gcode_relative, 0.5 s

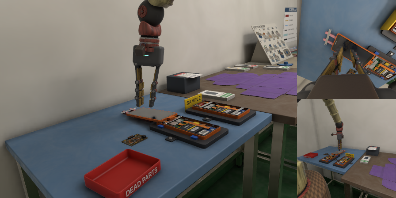R 539 409 865, 1 14 -99, -60 -79 -12, 27. Base. Camera -174 650 1088, 91 -32 -28, -35 -93 -8

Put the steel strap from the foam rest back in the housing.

G91 G1 X83.6 Y38.3 Z-9.4 A-7.7 B1.6 C-28.1 S27.0
